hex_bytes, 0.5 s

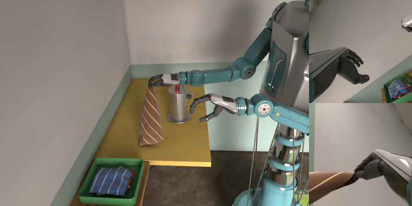R -57 525 1131, -89 35 28, -45 -66 -60, 0, tips 14 40 125, 23 48 125, 4 49 126. L 121 509 810, -79 62 5, 61 79 -5, 40, tips 15 -19 124, 21 -74 125, 4 -75 125. Base. Camera 865, -4 48 87, 100 8 0

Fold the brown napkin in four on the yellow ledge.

9626D97647F98057C4FFF80080080080080080080080080080080080080080080094E800800800800800800800800800800800800
